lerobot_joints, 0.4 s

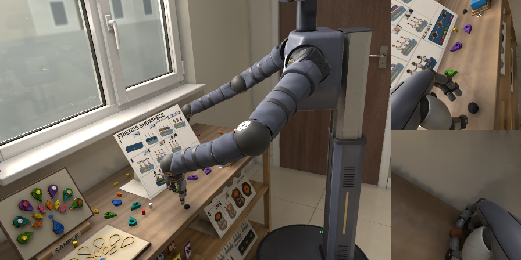R joints 53 24 -65 36 29 -43 60, 703 -355 736, 0 0 -100, 87 -50 0, 6, tips 17 32 106, 18 63 108, 6 44 64, -10 41 58, -21 40 52. L joints 54 55 -80 78 112 -48 -72, 513 279 787, 0 0 -100, -26 97 0, 32, tips 14 -23 125, 24 -71 125, 6 -70 125, -10 -40 66, -21 -39 60. Torso joints 733. Base. Camera 210 1237 1443, 21 -91 -36, -98 -19 -10
{"right_j1.pos": 53.1, "right_j2.pos": 24.3, "right_j3.pos": -64.7, "right_j4.pos": 36.1, "right_j5.pos": 29.1, "right_j6.pos": -43.3, "right_j7.pos": 59.6, "right_grip.pos": 7, "right_thumb_x.pos": 17.5, "right_thumb_y.pos": 31.8, "right_thumb_z.pos": 106.1, "right_index_x.pos": 18.1, "right_index_y.pos": 62.8, "right_index_z.pos": 107.5, "right_middle_x.pos": 6.5, "right_middle_y.pos": 43.5, "right_middle_z.pos": 64.5, "right_ring_x.pos": -9.7, "right_ring_y.pos": 40.7, "right_ring_z.pos": 57.6, "right_little_x.pos": -21.4, "right_little_y.pos": 40.2, "right_little_z.pos": 52.3, "left_j1.pos": 53.6, "left_j2.pos": 54.8, "left_j3.pos": -80.2, "left_j4.pos": 77.7, "left_j5.pos": 112.4, "left_j6.pos": -47.7, "left_j7.pos": -72.4, "left_grip.pos": 34, "left_thumb_x.pos": 14.4, "left_thumb_y.pos": -23.3, "left_thumb_z.pos": 124.7, "left_index_x.pos": 24.2, "left_index_y.pos": -71.0, "left_index_z.pos": 125.1, "left_middle_x.pos": 6.3, "left_middle_y.pos": -70.5, "left_middle_z.pos": 125.1, "left_ring_x.pos": -10.1, "left_ring_y.pos": -40.2, "left_ring_z.pos": 65.8, "left_little_x.pos": -21.4, "left_little_y.pos": -39.4, "left_little_z.pos": 59.7, "t1.pos": 732.7, "forward.pos": 0.0, "left.pos": 0.0, "turn_left.pos": 0.0}

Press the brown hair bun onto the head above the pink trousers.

{"right_j1.pos": 53.1, "right_j2.pos": 26.4, "right_j3.pos": -64.3, "right_j4.pos": 40.8, "right_j5.pos": 28.9, "right_j6.pos": -46.3, "right_j7.pos": 60.3, "right_grip.pos": 0, "right_thumb_x.pos": 18.2, "right_thumb_y.pos": 36.7, "right_thumb_z.pos": 104.6, "right_index_x.pos": 18.8, "right_index_y.pos": 58.6, "right_index_z.pos": 105.8, "right_middle_x.pos": 6.5, "right_middle_y.pos": 44.0, "right_middle_z.pos": 63.3, "right_ring_x.pos": -10.2, "right_ring_y.pos": 41.9, "right_ring_z.pos": 56.3, "right_little_x.pos": -21.4, "right_little_y.pos": 41.2, "right_little_z.pos": 51.4, "left_j1.pos": 53.6, "left_j2.pos": 54.9, "left_j3.pos": -80.2, "left_j4.pos": 77.7, "left_j5.pos": 112.3, "left_j6.pos": -47.7, "left_j7.pos": -72.4, "left_grip.pos": 34, "left_thumb_x.pos": 14.5, "left_thumb_y.pos": -23.1, "left_thumb_z.pos": 124.7, "left_index_x.pos": 24.2, "left_index_y.pos": -71.1, "left_index_z.pos": 125.1, "left_middle_x.pos": 6.3, "left_middle_y.pos": -70.4, "left_middle_z.pos": 125.1, "left_ring_x.pos": -10.1, "left_ring_y.pos": -40.2, "left_ring_z.pos": 65.9, "left_little_x.pos": -20.7, "left_little_y.pos": -39.3, "left_little_z.pos": 58.9, "t1.pos": 732.7, "forward.pos": 0.0, "left.pos": 0.0, "turn_left.pos": 0.0}
